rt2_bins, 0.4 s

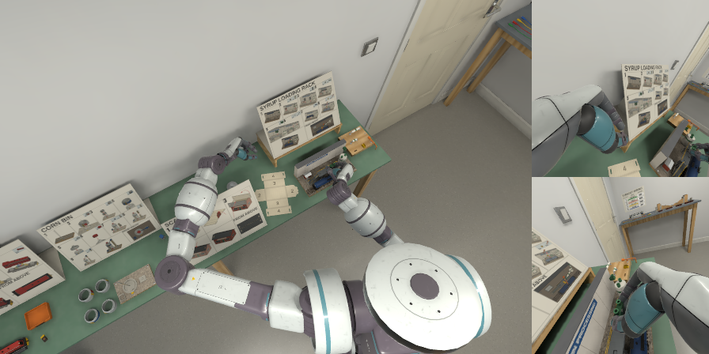R 691 -32 956, 68 30 -67, 35 -93 -7, 17, tips 22 31 153, 23 82 155, 9 55 81. L 720 358 1120, 0 -71 -71, -100 0 0, 0, tips 22 -44 153, 24 -72 155, 9 -55 93. Base. Camera -15 329 2392, 43 -1 -90, -10 -99 -4

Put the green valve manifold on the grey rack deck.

0 131 128 126 124 134 132 252 128 128 128 128 128 128 128 128 128 128 128 128 128 128 128 255 128 128 128 128 128 128 128 128 128 128 128 128
